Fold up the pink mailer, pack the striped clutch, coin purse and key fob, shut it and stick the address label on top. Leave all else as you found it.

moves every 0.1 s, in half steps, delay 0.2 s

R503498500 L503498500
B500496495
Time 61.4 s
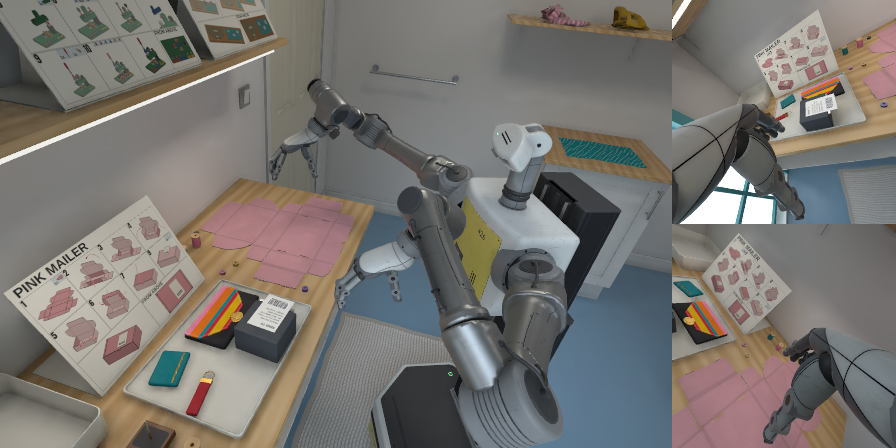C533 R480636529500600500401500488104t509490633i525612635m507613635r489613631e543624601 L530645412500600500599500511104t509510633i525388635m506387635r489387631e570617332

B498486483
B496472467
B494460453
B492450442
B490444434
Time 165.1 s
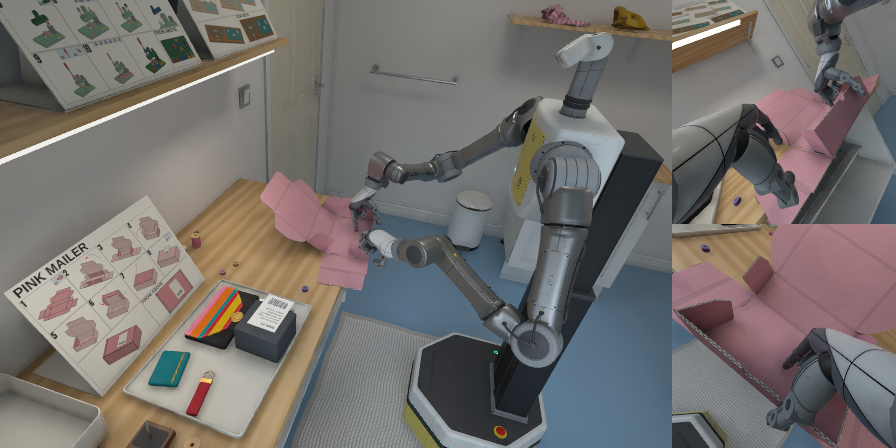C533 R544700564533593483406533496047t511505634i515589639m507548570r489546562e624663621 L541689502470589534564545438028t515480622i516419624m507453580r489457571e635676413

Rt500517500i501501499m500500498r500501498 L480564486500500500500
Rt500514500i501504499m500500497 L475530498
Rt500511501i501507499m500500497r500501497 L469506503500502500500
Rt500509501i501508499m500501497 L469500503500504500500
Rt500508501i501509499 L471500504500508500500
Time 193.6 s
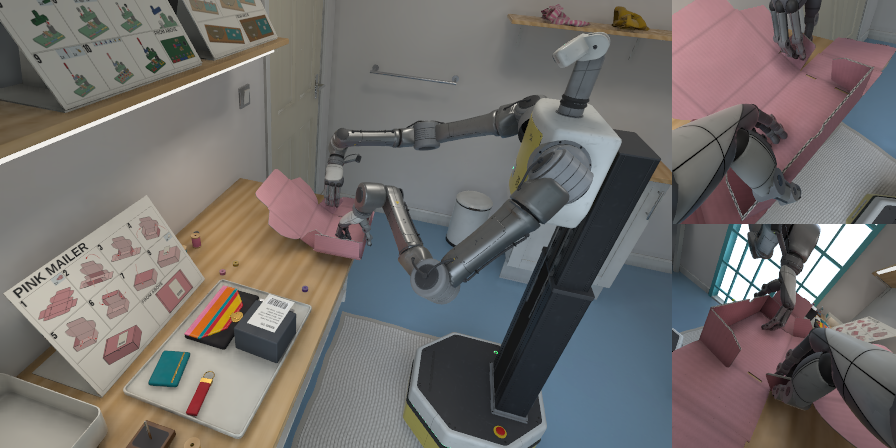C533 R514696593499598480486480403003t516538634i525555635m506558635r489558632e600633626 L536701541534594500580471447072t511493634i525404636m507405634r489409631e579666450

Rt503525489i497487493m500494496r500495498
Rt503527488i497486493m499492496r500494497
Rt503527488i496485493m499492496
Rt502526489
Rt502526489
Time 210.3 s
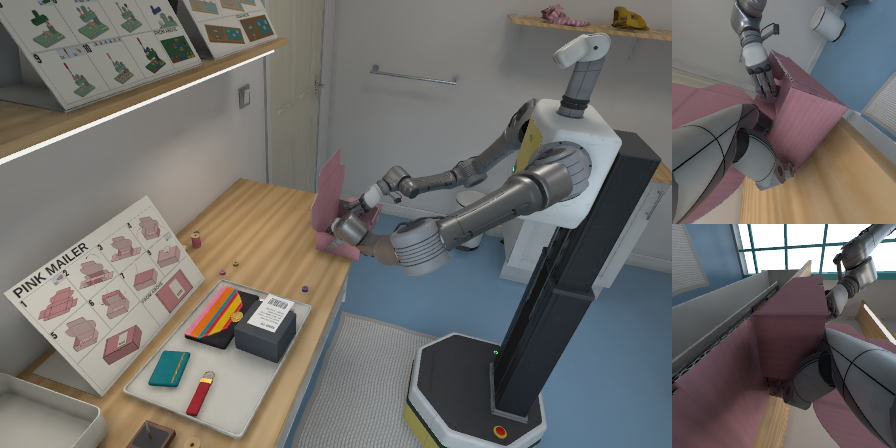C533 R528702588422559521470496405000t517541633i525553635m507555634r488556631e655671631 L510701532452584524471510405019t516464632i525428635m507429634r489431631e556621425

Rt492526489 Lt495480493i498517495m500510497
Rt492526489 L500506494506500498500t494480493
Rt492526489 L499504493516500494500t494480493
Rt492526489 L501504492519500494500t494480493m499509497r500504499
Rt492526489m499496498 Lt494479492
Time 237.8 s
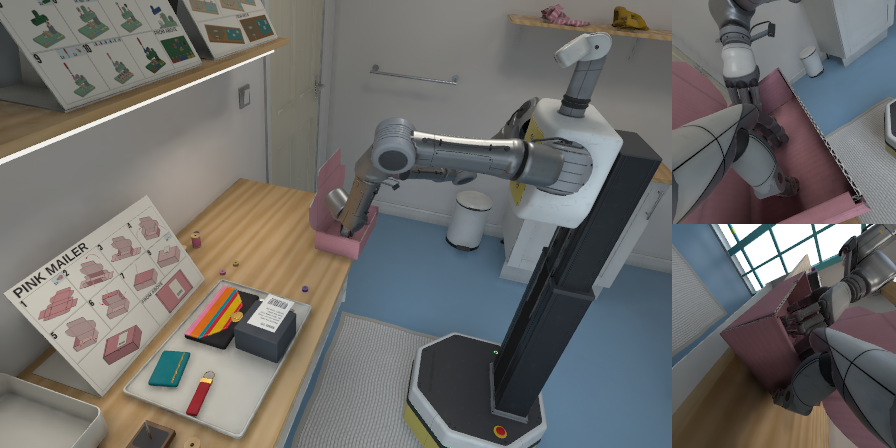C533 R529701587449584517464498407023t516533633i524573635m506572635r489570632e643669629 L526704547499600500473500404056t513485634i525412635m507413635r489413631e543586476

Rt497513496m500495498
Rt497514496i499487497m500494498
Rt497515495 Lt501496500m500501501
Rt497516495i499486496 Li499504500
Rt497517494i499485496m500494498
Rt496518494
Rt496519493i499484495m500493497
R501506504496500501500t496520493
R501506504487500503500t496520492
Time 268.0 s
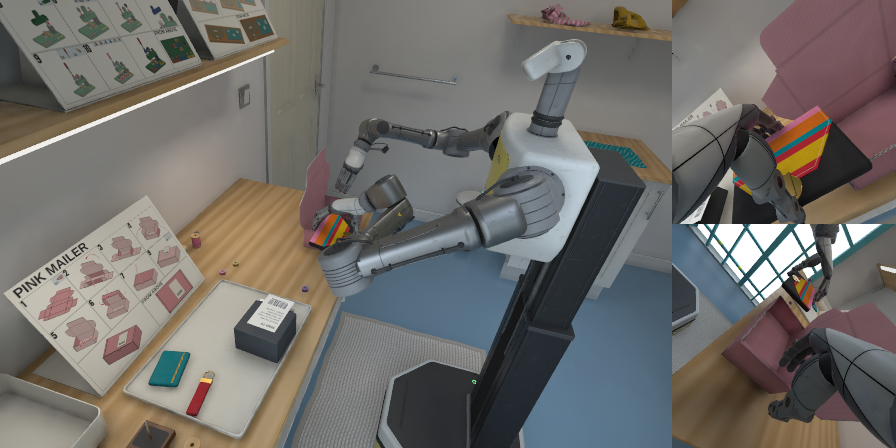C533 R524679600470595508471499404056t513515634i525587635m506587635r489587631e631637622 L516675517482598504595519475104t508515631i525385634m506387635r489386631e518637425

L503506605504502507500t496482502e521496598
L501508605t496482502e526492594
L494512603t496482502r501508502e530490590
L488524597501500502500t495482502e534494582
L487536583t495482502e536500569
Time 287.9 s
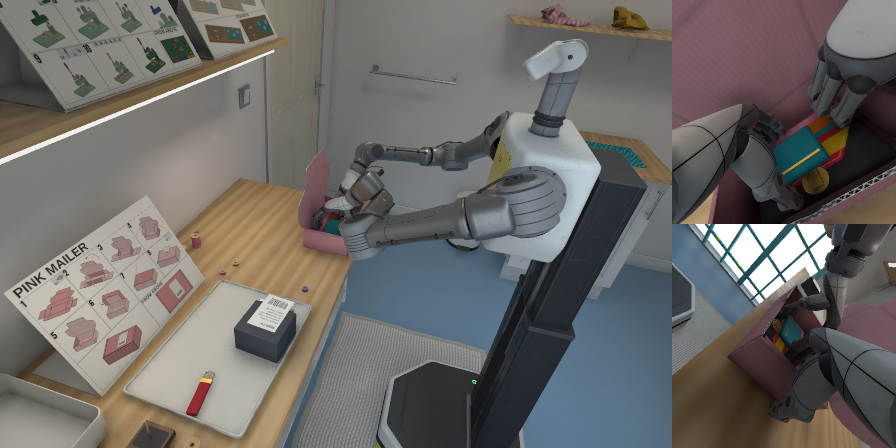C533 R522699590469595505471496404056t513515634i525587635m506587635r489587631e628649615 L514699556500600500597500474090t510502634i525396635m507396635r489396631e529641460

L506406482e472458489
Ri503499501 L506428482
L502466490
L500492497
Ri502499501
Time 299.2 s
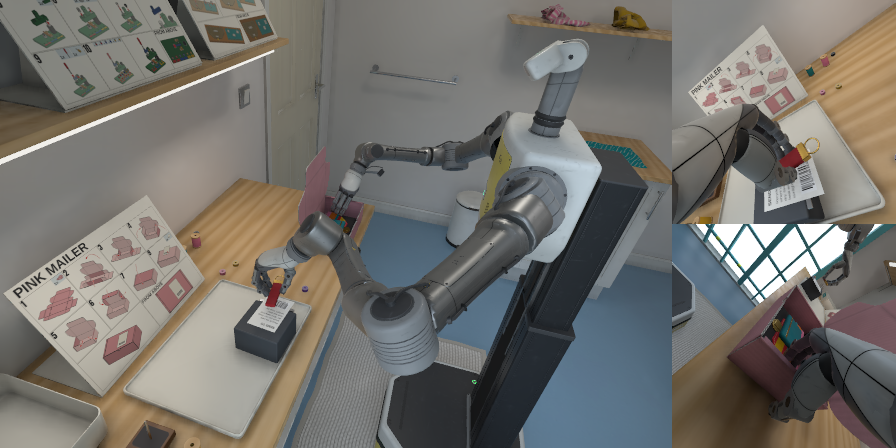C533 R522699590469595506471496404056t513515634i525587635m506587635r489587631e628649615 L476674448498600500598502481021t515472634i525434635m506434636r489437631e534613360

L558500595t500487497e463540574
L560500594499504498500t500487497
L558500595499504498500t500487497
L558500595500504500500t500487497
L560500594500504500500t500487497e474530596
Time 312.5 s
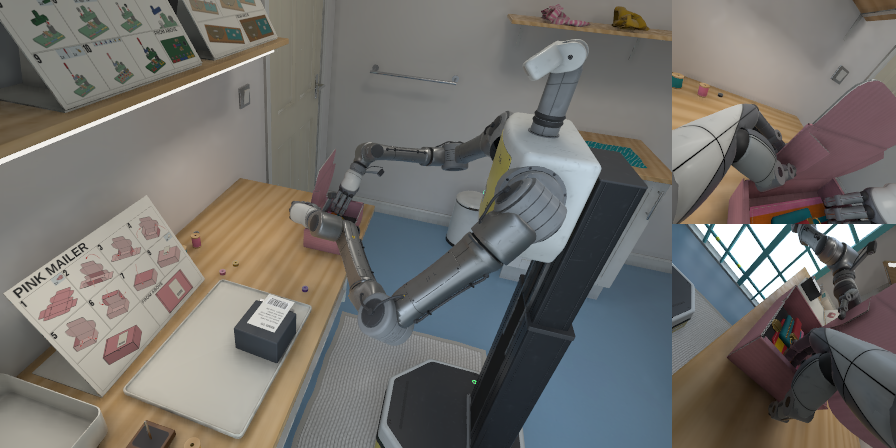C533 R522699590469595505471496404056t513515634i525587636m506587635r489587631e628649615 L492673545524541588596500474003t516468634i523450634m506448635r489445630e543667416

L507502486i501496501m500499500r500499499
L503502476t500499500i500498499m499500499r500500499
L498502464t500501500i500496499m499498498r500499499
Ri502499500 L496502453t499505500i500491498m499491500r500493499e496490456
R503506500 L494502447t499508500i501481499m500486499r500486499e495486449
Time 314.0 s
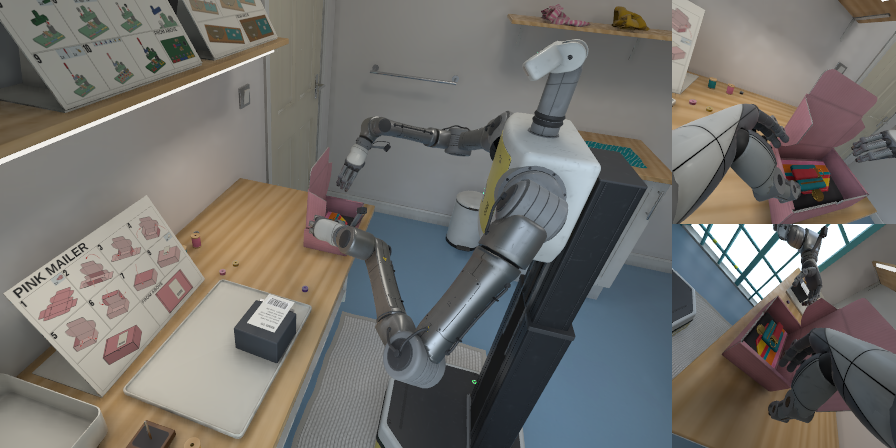C533 R526677602471596507466496406056t513515634i525587636m506587635r489587631e632636623 L512673521521550584597501475061t512491634i525413636m506413635r489412631e555670392

R507494502481528490500 L526504515465500512500t501497500
R507494505482528492500 L526504518465500512500t500497500e454476550
R507496505484530490500 L526504518465500512500e453476556
R505496503482530489500 L526506518464500513500
R505496503481528490500 L526506518464500513500
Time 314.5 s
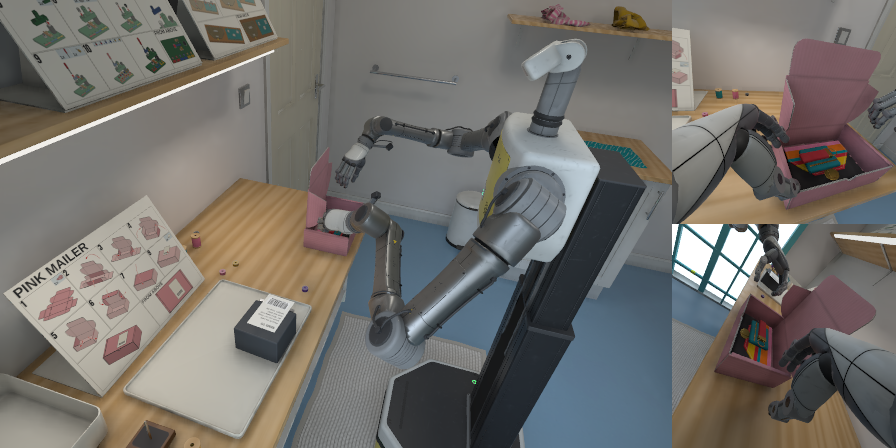C533 R527677604482598496441486421056t513515634i525587636m506587635r489587631e636637623 L518676525514576564597503475057t512487634i525413636m506413635r489412631e546666403

R505494506482528492500 L526506518464500510500
R507496505482530492500 L526506518464500510500
R508496503481530490500 L526508518465500512500
R507494505481528490500 L524510519465500512500e481476579
R507494505484528490500 L525514529469498510500e490478583
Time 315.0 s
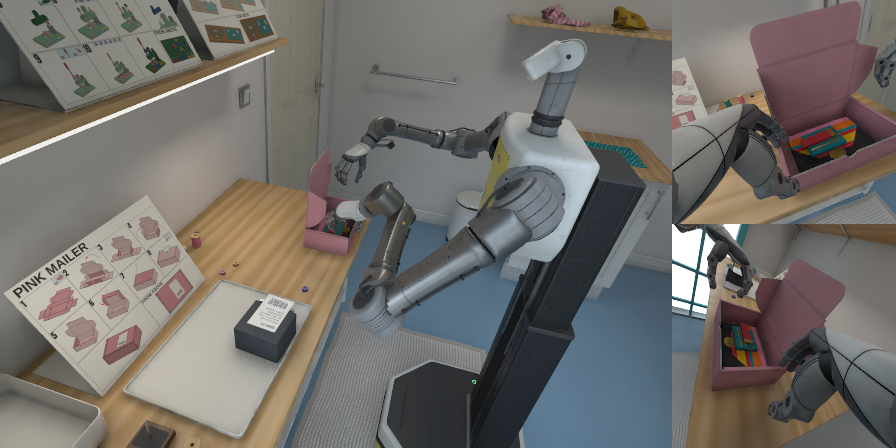C533 R529676605489598482419481444056t513515634i525587636m506587635r489587631e640638622 L524679529504594535597505475056t513486634i525413636m506413635r489412631e538662421

R507496505484528490500 L524526556484500506500e506492584
R508496506482530489500 L523548570494500502500e520506570
R508496506481530490500 L515574545e526516533
R508494503482528492500 L506584513e523522499
R507496502484528490500 L502562496e515518487
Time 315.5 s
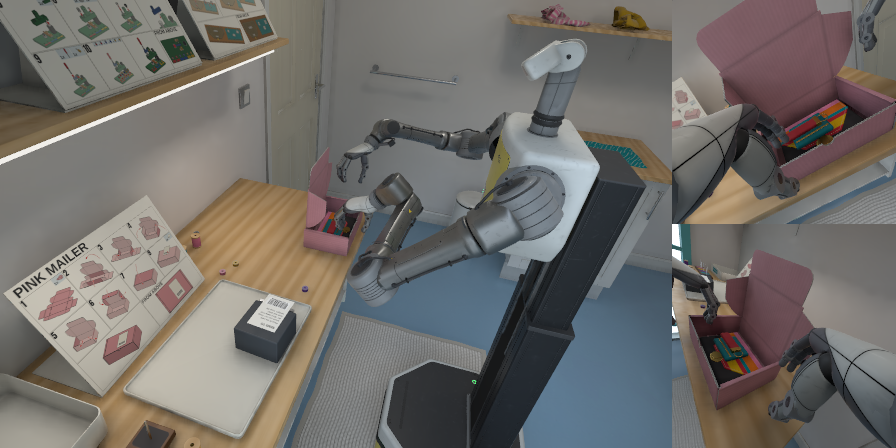C533 R530675607492594468406482472056t513515634i525587636m506587635r489587631e645639622 L530687541497599514596507474056t513486634i525413636m506413635r489412631e538660442

R507494502484530490500 L500536494e508510491
R507496505481530490500 L500524497
R508498506481528490500 L503520497
R508498506482528489500 L503518497
R502498506481528490500 Lm500500502
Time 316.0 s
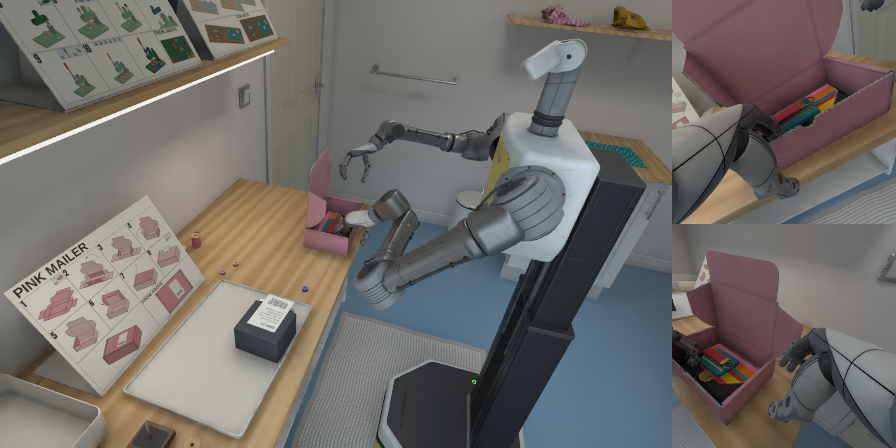C533 R532674608489588454401489502056t513515634i525587636m506587635r489587631e650639621 L531700543496599515596508474056t513486634i525413636m506413634r489412631e541663441

R488498510479524494500 Lm500500503
R467500517476516497500
R438500527471508504500
R417502532467502507500 Lm500500504
R408502531468500509500
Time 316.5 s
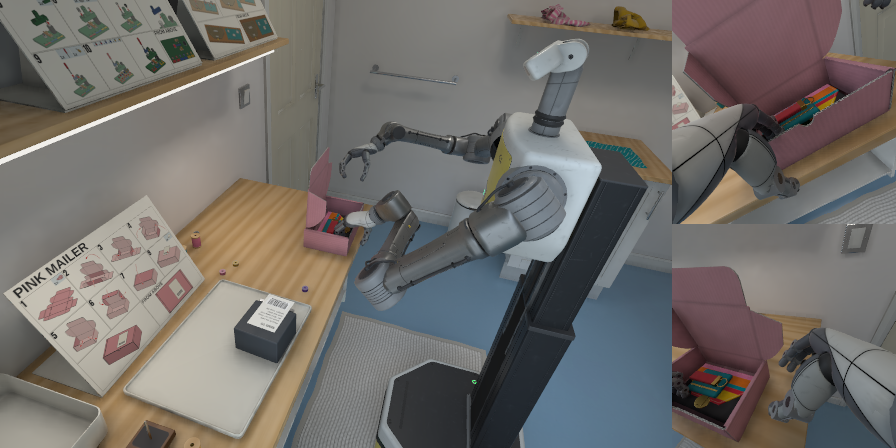C533 R530673610484579440403499525056t513515634i525587636m506587635r489587631e649642619 L531701543494599515596510474056t513486634i525413636m507413634r489412631e542663441

R407500527474500509500 Lm500499504
R403498523481502506500
R410496509481502506500
R439500476472502508500 Lm500498504
R476504454469502510500 Lm500497504
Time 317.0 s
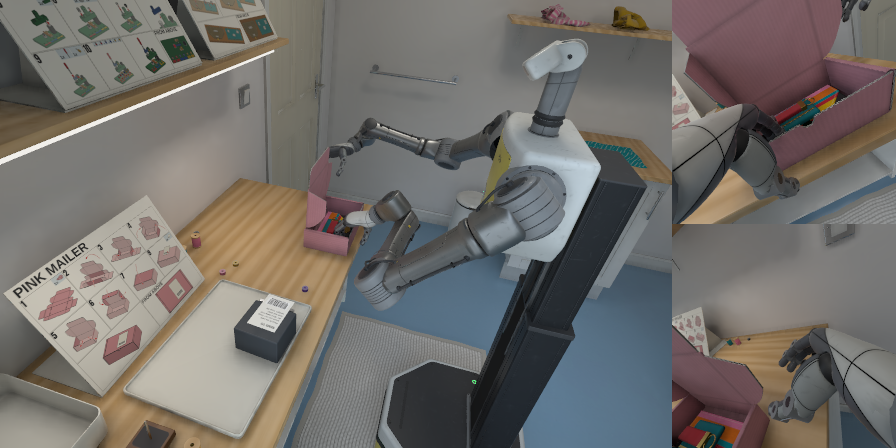C533 R505673618479558421403500526056t513515634i525587636m506587635r489587631e620646615 L531701543493599515596510474056t513486634i525413636m506414635r489412631e542663441

R504504462481502506500
R521502479 Lm500496503
R532504488
R540508492
R542510488 Lm501496503
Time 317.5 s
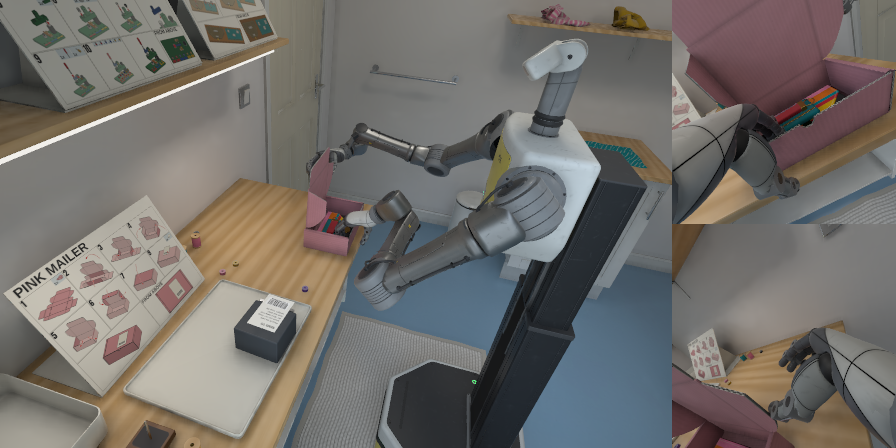C533 R498673611476541412404500527055t513515634i525587636m506587635r489587631e614651610 L531700543493599515596510474056t513486634i525413636m506414636r489412631e542663442

R541510480
R536510472t499496500
R528508465t499494500
R519506460t499493500
R511504454t499492500 Lm500495503
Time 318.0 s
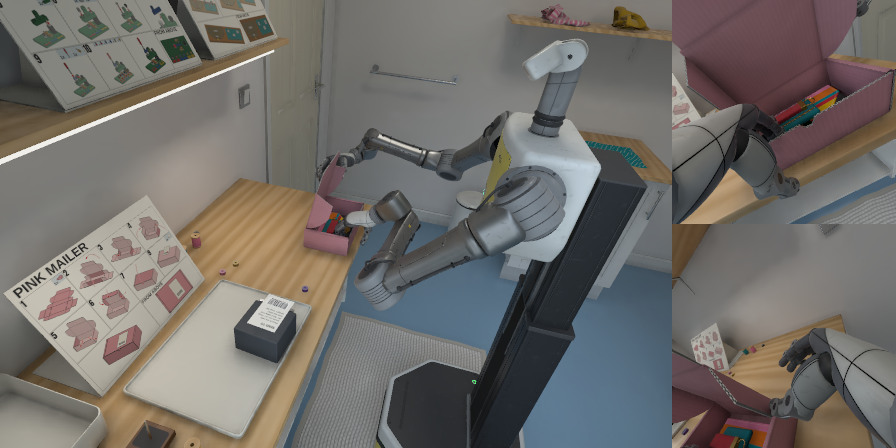C533 R509676606475541412404500527052t513519634i525587636m506587635r489587631e627655610 L531700543493599515596510474056t513486634i525413636m507414635r489412631e542663442

R501498452t499492500
R495496457
R495498475
R498498491t500498500
Rt500499500
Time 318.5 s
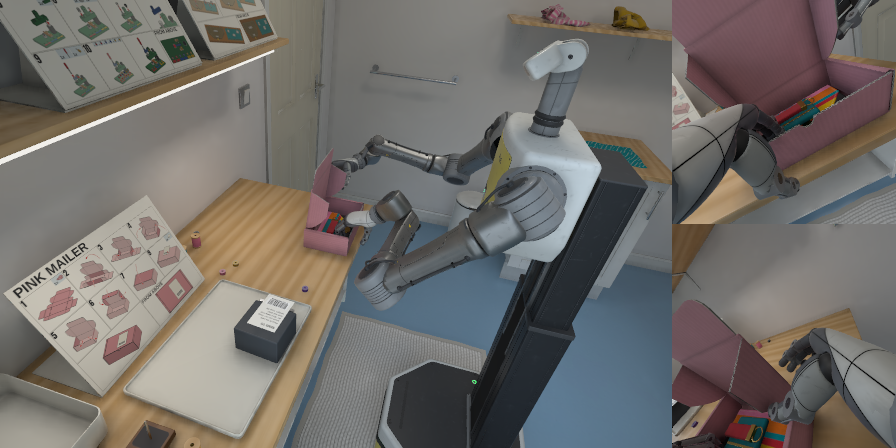C533 R511676595476541412404500527058t512513634i525587636m506587635r489587631e632659608 L531700543493599515596510474056t513486634i525413636m506413635r489412631e542663442

Rt500500499
Rt500501500 Lm501495503
R498498491
R492496475t500501501
R488496465t500501500
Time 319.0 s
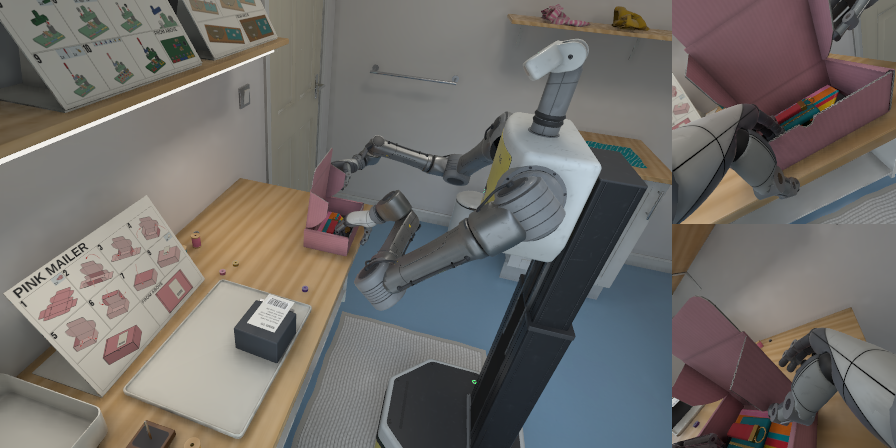C533 R511676595476541412404500527058t512512633i525587636m506587635r489587631e632659607 L531700543493599515596510474056t513486634i525413636m506413635r489412631e542663442

R493496477t500501500 Lm501494503
Rt500501500
hold
R499500498 Lm500494502
hold
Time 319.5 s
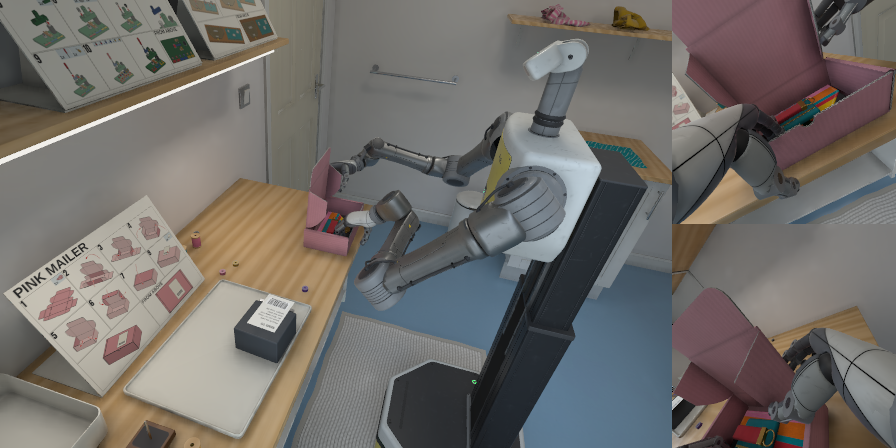C533 R509675590476541412404500526056t513514634i525587636m506587635r489587631e631660607 L531700543493599515596510474056t513486634i525413636m507413635r489412631e542663442

Rt500501500i500499500m500499500r500499500
R498496494t501504500i500496500m500496500r500496500
R495490491t501505500i500495500m500495500r500495500
R494488490t501505500i500495500m500495500r500495500 Lm501495504
R495486488t501504500i500495500m500495500r500495500
R494490490t501504500i500495500m500495500r500495500
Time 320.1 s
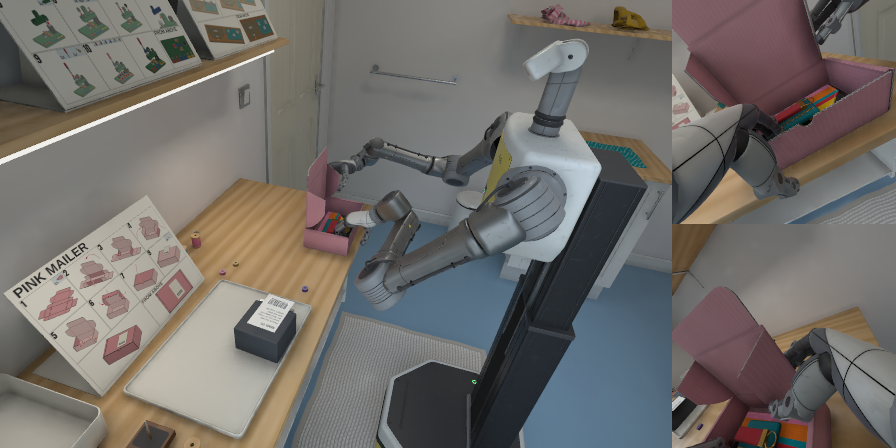C533 R508674589476541412404500526049t513517634i525582636m506583635r489583631e631659607 L531701543494599515596510474056t513486634i525413636m506413634r489412631e542663442

R495494494t500501500i500499500m500499500r500494500
R495498497t501513498i500494499m500498499
R493498498t502524495i499489497m500496498r500497499
R492498497t502529492i499485496m500493498r500495499 Lm500494504
Rt500519494i499487496
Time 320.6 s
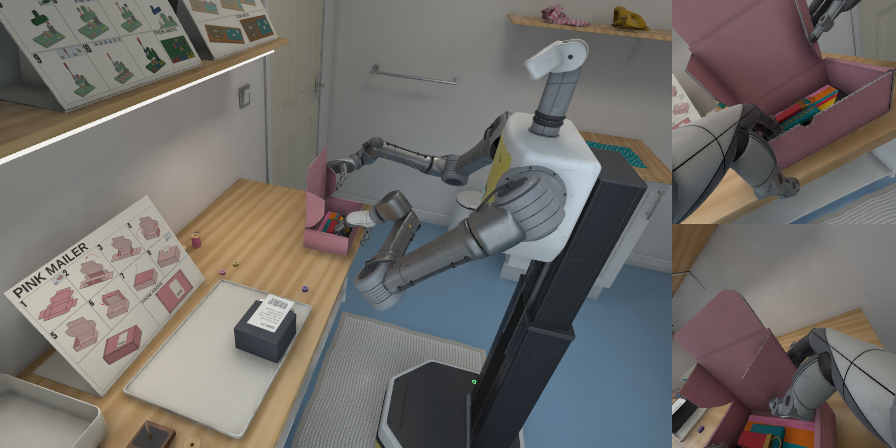C533 R507673588476541412404500527038t514523633i525577635m506578635r489577632e630659607 L531701543494599515596510474056t513486634i525413636m507413635r489412631e542663442

R493498498t499513496i499483496m500492499
R493498498t497508498i499485496m500493499r500497500
R494498500t497509498i499487497m500493499
R494498500t497511497i499490497m500494499r500497500 Lm500493503
Rt497512497i499491498m500495500r500497500
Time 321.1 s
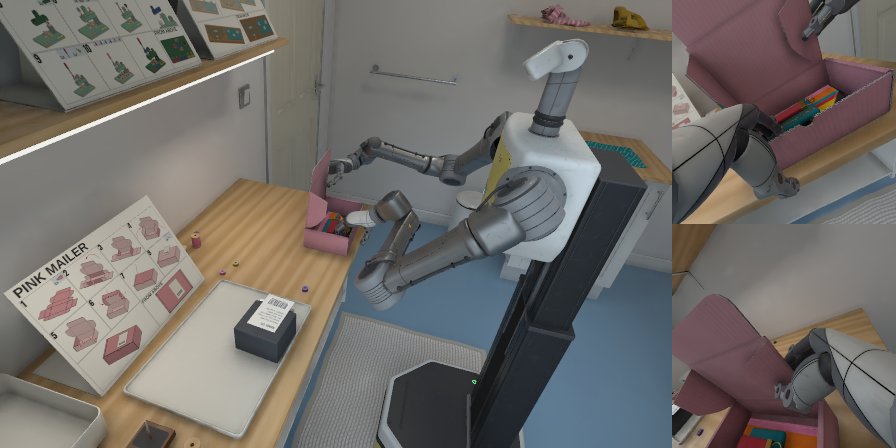C533 R505673587476541412404500527006t518543630i524562632m506567633r489571631e628659607 L531700543493599515596510474056t513486634i525413636m506413636r489412631e542663442

Rt497513496i499490497m500496500
Rt496509497i499491497r500498500
Rt496508497i499491497m500496499r500498500
Rt496509497
Rt498504499i500496499m500498500r500500499
R499500498t500501500i500501500m500501500r500501500
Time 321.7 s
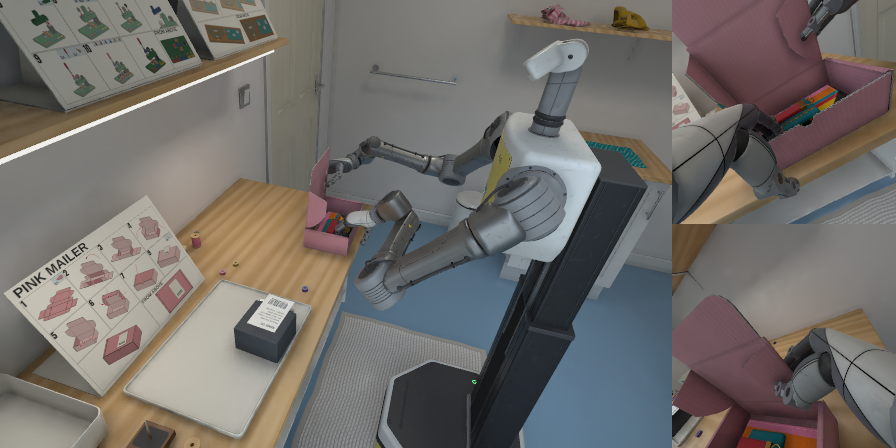C533 R504673588476541412404500527003t518543631i524561633m507563633r489566631e627659607 L531700543493599515596510474056t513486634i525413636m506413635r489412631e542663442

R501500502t500500499r500502500 Lm501494502
R505500503i500501500m500502500r500502501
R510500512t500500499i500501500r500503500
R512500524t500500499i500501499m500502499r500503500
R516500534t499495500i500505499m500506499r500506500
R520498541t498487502i500511500m500511500r500509501
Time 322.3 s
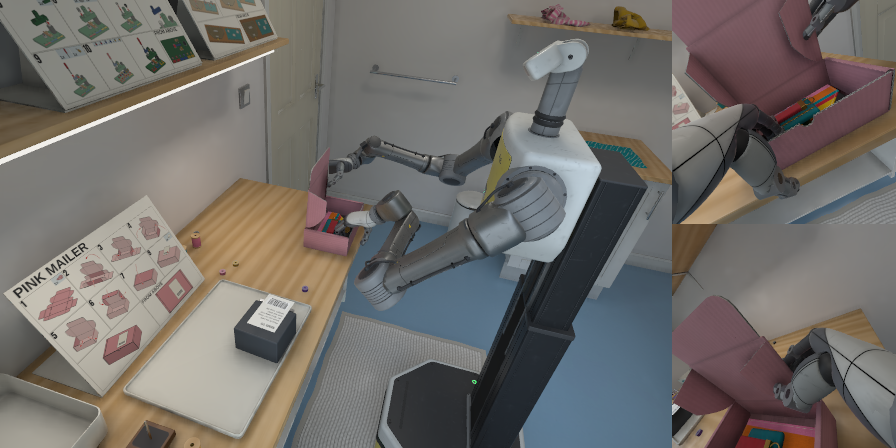C533 R505673589476541412404500527010t517540631i525565634m507566634r489569631e628659607 L531701543494599515596510474056t513486634i525413636m507413635r489412631e542663442

R522500547t497481503i500517501m499515501r500511501 Lm500494504
R520498551t497483502i500516501m500513501r500512500
R513500536t498488501m500509501r500510500
R505498515i500504501r500505500
hold
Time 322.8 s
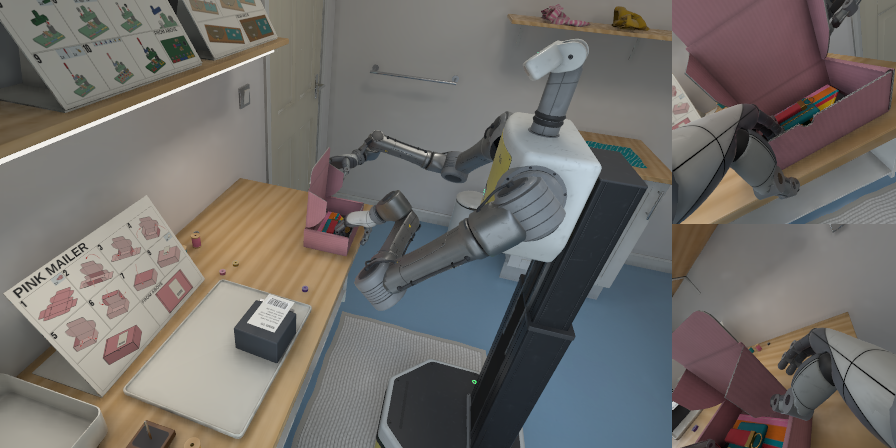C533 R511673601475540412404500527045t514521634i525583635m506582634r488582631e630656609 L531700543494599515596510474056t513486634i525413636m507412635r489412631e542663442

hold
R499500498t500499500
hold
Rt501504500i500498500m500498500r500497500 L500506497
Rt501508500i500494500m500494500r500494500 L500470497499502493500
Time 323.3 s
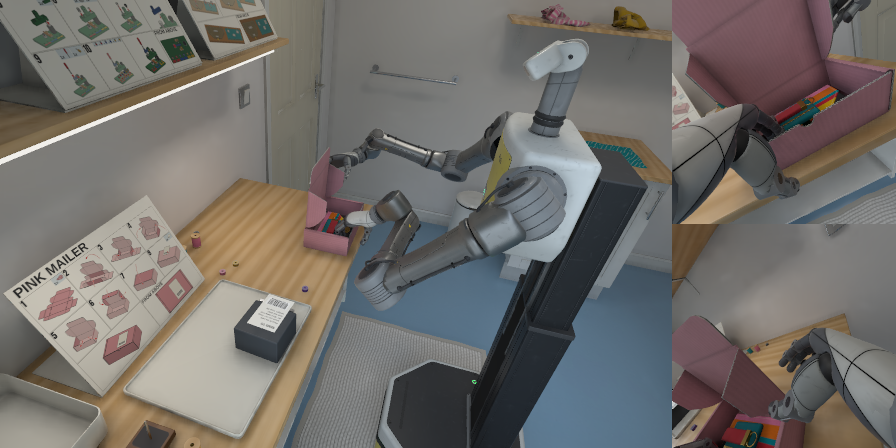C533 R511673603476541412404500527055t513515634i525587636m507586635r488587631e630656610 L531700543494599515596510474056t513486634i525413636m507413635r489412631e542663442

R500486500t502511500i500491500m500491500r500491500 L499432498e481478508
R503446503t502511500i500490500m500490500r500490500 L499404498m500503498e475470517
R504412505503500500500t501505500m500490500 L498406486m500505497e474472509
R505404503508500501500t500503500i500494500m500495500r500495500 L491436450m500505498e477486470
R502410499516500497500t500500499i500498500m500501500r500496500 L479466423503500497500m500502499e481498429
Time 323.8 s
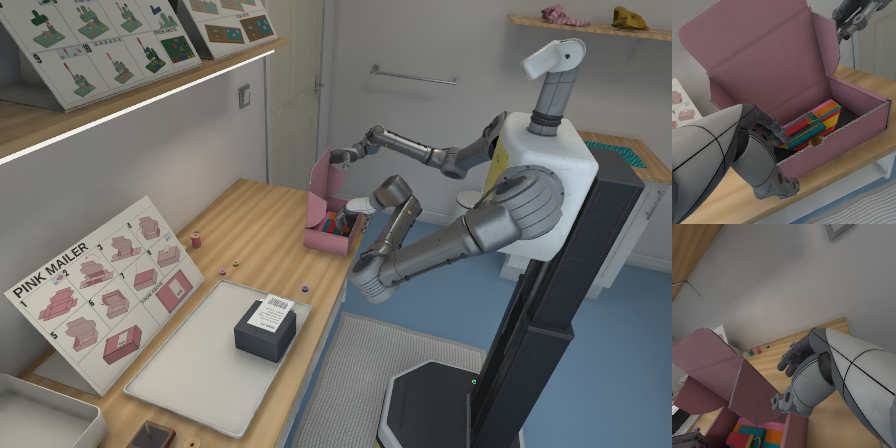C533 R511666604476541412404500527033t515527634i525576636m507576635r489576632e631654611 L530686543496599515596507473058t513485634i525413636m507410637r489412631e538660443

R497420490529500494500t501508498i500494498m500499499 L473488428515500493500e491508410
R494426484536502493500t500501500i500498499m500498500 L470496447526500488500
R496430483538502491500i500498500m500499500 L470500459531502487500
R496432477539500490500t500506499i500495500m500498500 L472500464531502487500
R490444458540500492500t500498500i500502500m500501500 L470500462531500487500
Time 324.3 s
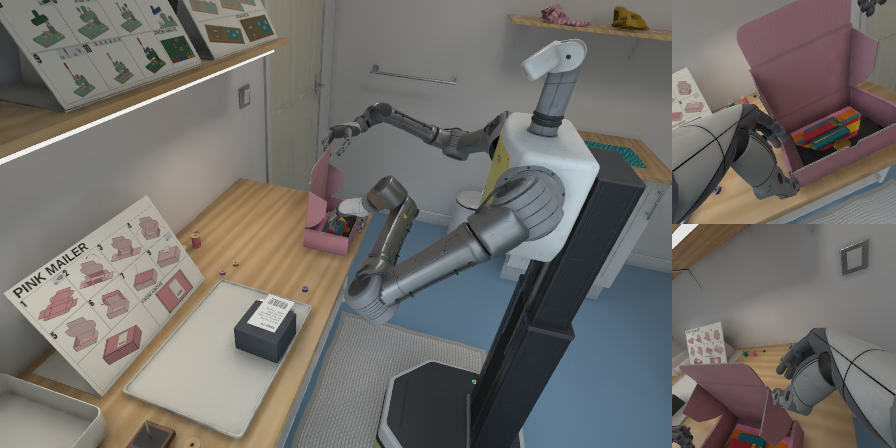C533 R510644603477561424404498528023t515531633i525570635m507572635r489572631e632639621 L524679528503596528596505474056t513485634i525413636m507413635r489412631e535660425

R485458436539500490500t500498500i500502500m500500501 L470502462532500488500e525508413
R481468419539500490500t499497501m500500501 L470502462534500487500
R478472410541500489500m500499500 L462502472529500488500
R479474408541500489500 L439506500516500494500
R480478409539500490500 L418510528
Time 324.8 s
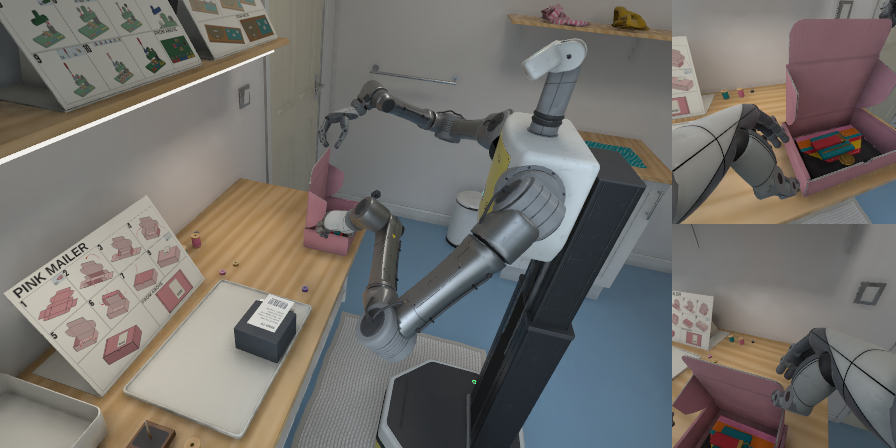C533 R506633589485587453404498527025t515530634i525571635m507571636r489572631e622624627 L516679520515583554596500473056t513485634i525413636m507413635r489412631e542663402

R478492413538500489500 L409508541e460474542
R477502415538500489500 L413508546e458472549
R478504413539500490500 L422512551
R483508422535500491500 L439514552
R491520455520500496500 L470510539
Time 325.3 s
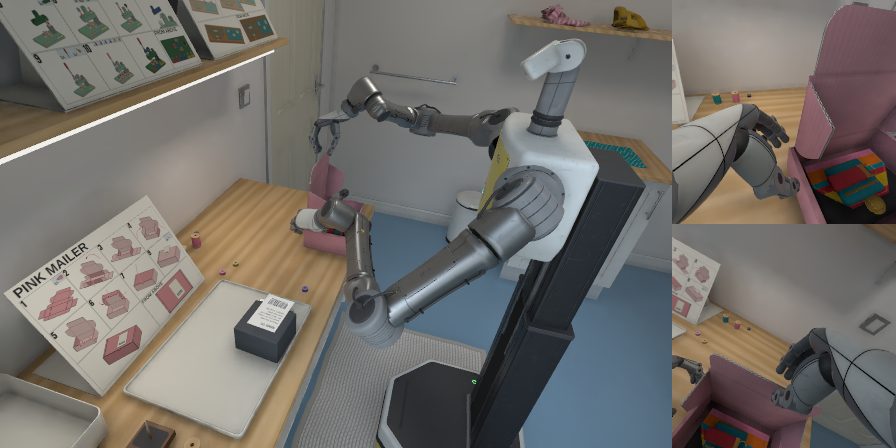C533 R500632567494599488404498527024t515531634i525571635m507571635r489572631e594618620 L494682529517580558596499473056t513485634i525413636m507413635r489412631e535658406

R497532487 L497510524
R502536499 L509516513
R501532502 L507518505
R500518500 L502512499
hold
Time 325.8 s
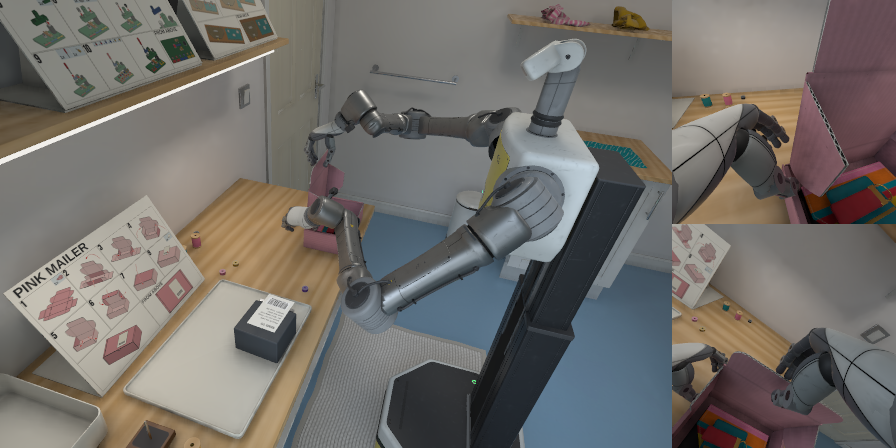C533 R498639560497600500404497527024t515531634i525571635m507571635r489572631e583619613 L488685537516580558596500473056t513485634i525413636m507413635r489412631e533658417

hold
L500512500
hold
hold
Ri500501500r500499500
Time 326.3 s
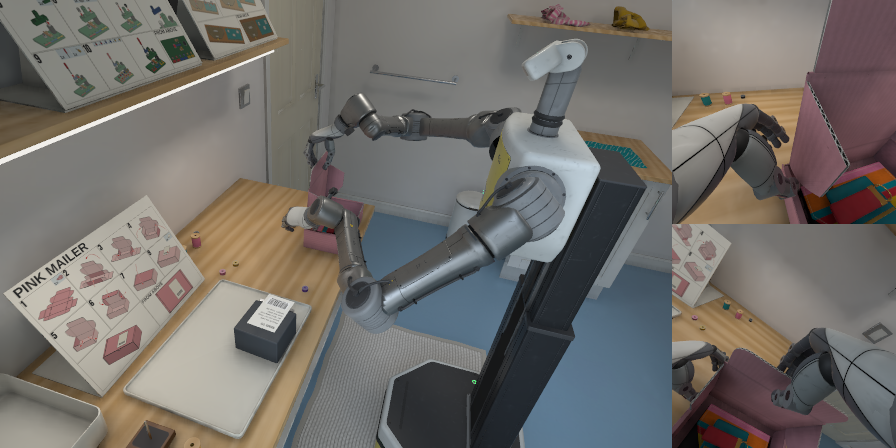C533 R498640560497600500404497527024t515531634i525571635m507571635r489572631e583620613 L488685537517580558596499473056t513486634i525413636m507413635r489412631e533657417

Rt501504500i500497500m500496500r500495500
Rt501505500m500495500r500495500
Ri500496500m500495500r500495500
Rt501504500i500496500m500495500r500495500 Lt500500501
Rt501504500i500496500m500495500r500495500
Ri500496500m500495500r500494500
Rt501504500i500496500m500495500r500494500
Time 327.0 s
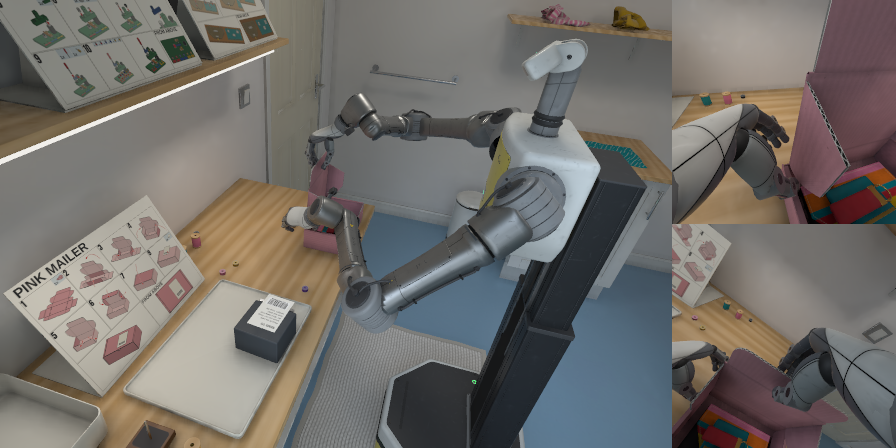C533 R498640560497600500404497527014t516536634i525567635m507565635r489565632e583620613 L488685537517580558596499473056t513486634i525413636m507413635r489412631e533657417

Ri500496500m500495500r500494500
Rt501504500i500496500m500495500
Rt500500501i500496500r500499499
Rt500499500i500496500m500500499
Ri500495500
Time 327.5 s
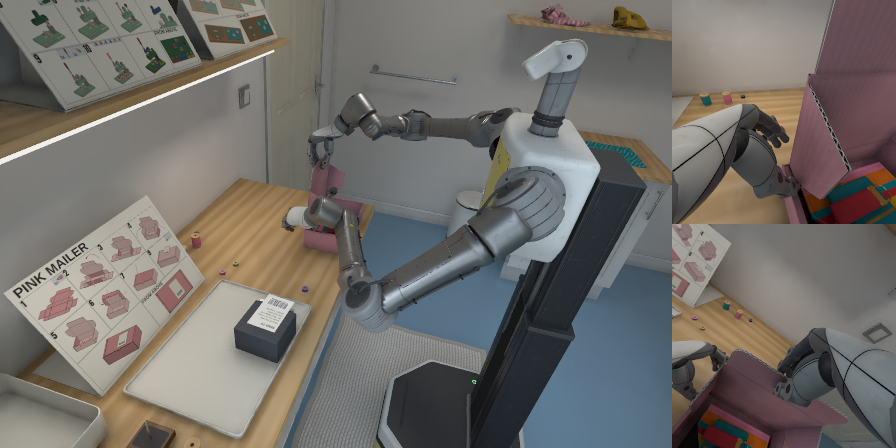C533 R498640560497600500404497527003t517540634i525560635m507557636r489557632e583620613 L488685537517580558596499473056t513485634i525413636m507413635r489412631e533657417

Rt501511497i499497499m500496499r500499500
Rt502522492i498492495m499492497r500498499
Rt504531487i497487493m499490496r500496498
Rt503529487m499490495 Lt500500499
Rt503528487
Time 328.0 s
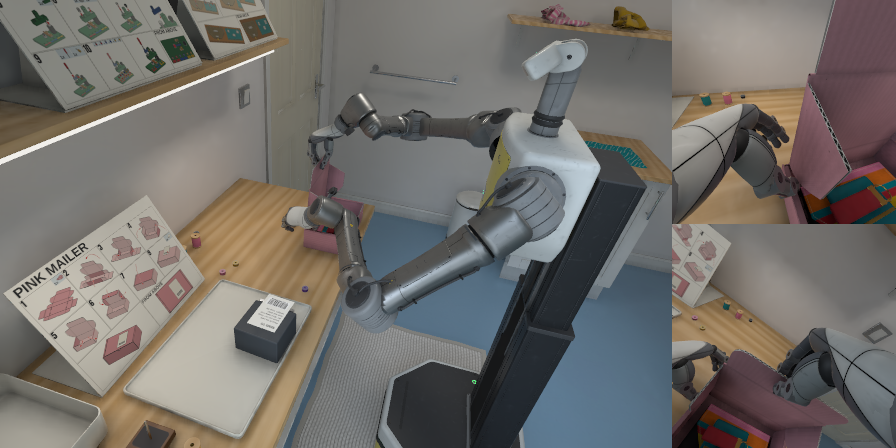C533 R498640560497600500404497527000t517542634i524556635m507557636r488557631e583620613 L488685537517580558596499473056t513485634i525413636m507413635r489412631e533657417

Rt503528487m500489494
Rt503528487
Rt502528488 Lt500499501
R507500496505500512500t502528487
R516502494508500528500t502528487
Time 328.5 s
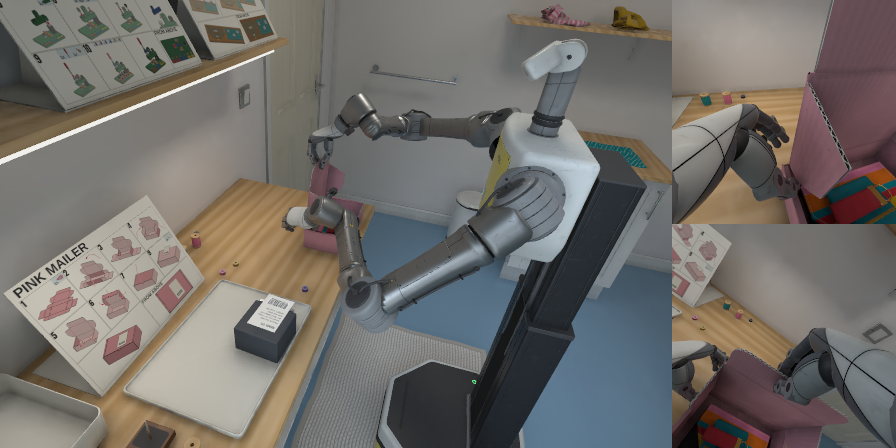C533 R498640560497600500404497527000t517543634i524556634m508556635r488557631e584620613 L488685537517580558596499473057t513486633i525413636m507413635r489412631e533657417

R520504493510502536500t502528487
R520506493511502541500t502528487m497489494
R518508493511500541500t502527487 L502512499
R516512494511500541500t502527488e545546501
R512516495511500541500t502527488r501494498e546550498
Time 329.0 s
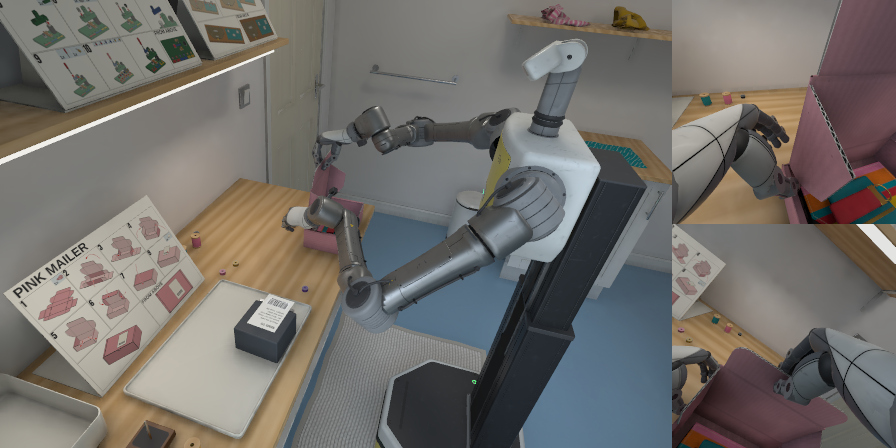C533 R500641559473596508408472526000t517543634i524556635m508556635r488558631e591628614 L488685537517580558596499473056t513485634i525413636m507413635r489412631e533657417

R507520496511502541500t502526488e546556492
R503526497511502541500t501526488m500487493r500493497e546560486 Lt500500501
R499532498511500541500t501525489r500492496e547556484
R496538501510500539500t503527488m499489495r500494497e545554482
R490544501510500539500t503526488e540554479
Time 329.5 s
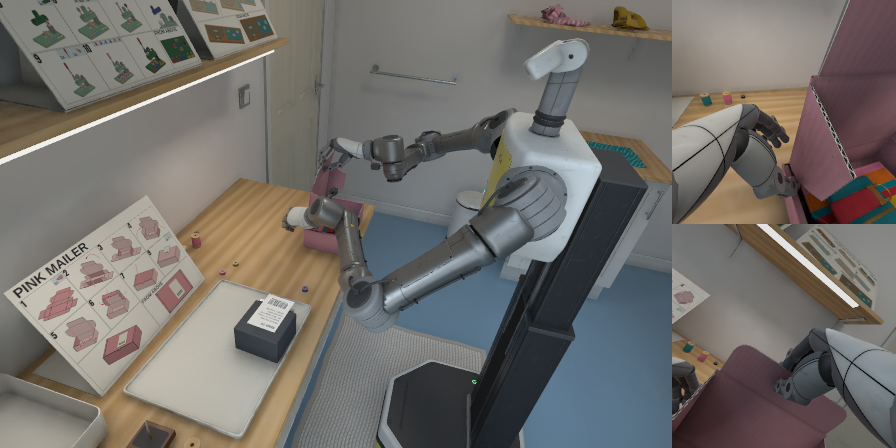C533 R502642559439577517426436521000t518544633i524558635m507558636r489560632e603640614 L488685537517580558596499473055t513484634i525413636m507413635r489412631e533657417

R484550503510502539500t503525488r500494498e532550475 Lt500502500
R480552504510500539500t502524489e522544473
R475552505510500539500t502524489e511536472 Lt500502500
R475552505510500539500t503525488e495530473
R481540503508500528500t503526487
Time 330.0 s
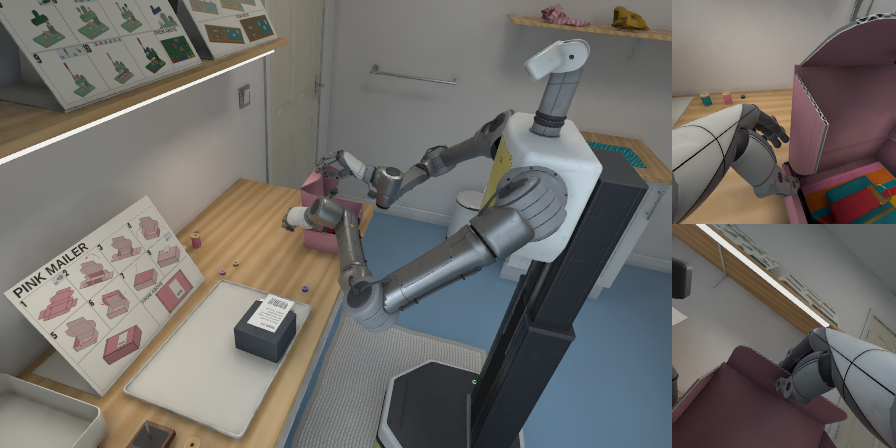C533 R499648560415546524455411513000t518546633i525559636m508560637r489560632e612652609 L488685537517580558596499473056t513485634i525413636m507413635r489412631e533657417

Rt503527487r500496498
Rt503527487
Rt503527487
Rt503525488i498486494m498489494r500497499
R512498495497498490500t501512496i499494498m499495498r500499500
R526486491493498480500t500499500i499500500m501500500r500501500 Lt500501500
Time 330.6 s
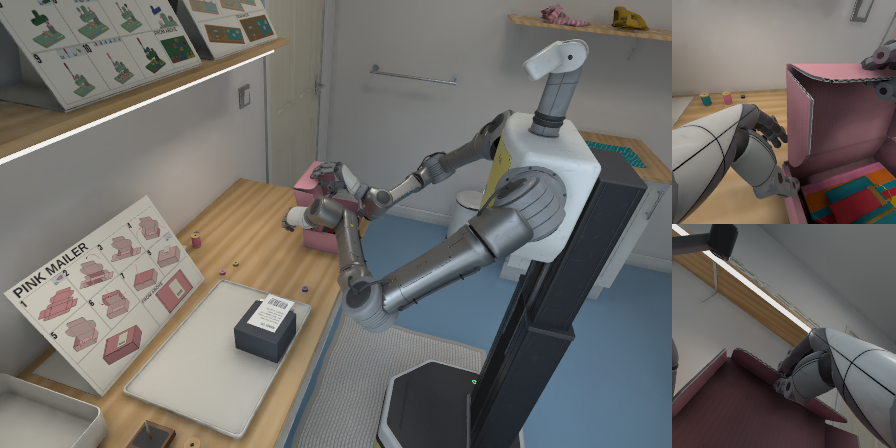C533 R495654561407526526475404507000t518545634i525559635m507560637r488559631e611656605 L488685537517580558596499473056t513485634i525413636m507413635r489412631e533657417

R538478489491500471500i499501500m501501500
R539474487491500465500i500501500r500501500
R544474486491500465500t500500499i500501500m500501500r500501500e510486515
R549478484491500468500t500499500i500502500m500502500r500502500e505484515
R549478484491500468500t499494500i500505499m500506499r500505500e496484511
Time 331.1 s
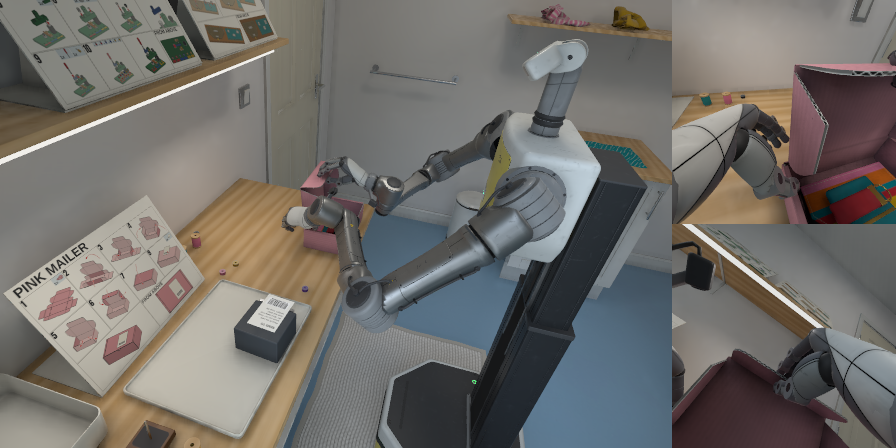C533 R503650559414546523456411512002t517543634i524561636m508561637r488561632e616655608 L488685537517580558596499473056t513485634i525413636m507413635r489412631e533657417

R544476486491500468500t498490500i500509499m499509498r500508500e488484508
R532468491491502465500t498488501i500510500m499509499r500509499e468476509
R520462493491502462500t498488500i500510500m499509499r500509499e447464509
R487456500492500460500t498489500i500510500m500508500r500510500
R445452510490500458500t498489500i500510500m500509500r500511500
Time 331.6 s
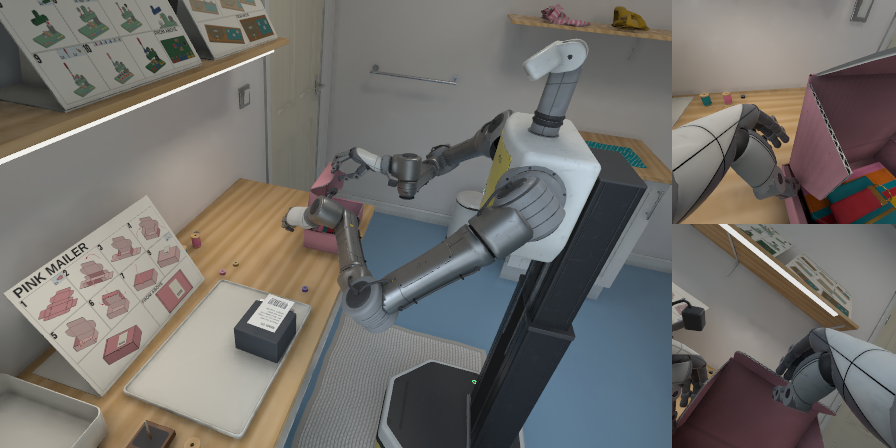C533 R515644555432571518431430520021t516533634i524570635m507571636r488569631e614650611 L488685537517580558596499473056t513485634i525413636m507413635r489412631e533657417

R417450516489500459500t498489500i500511500m500510500r500512500
R407450517489500459500t499492500m500508500e400416494
R426470516489500459500i500503500
R458500510489500459500
R475522505487502461500
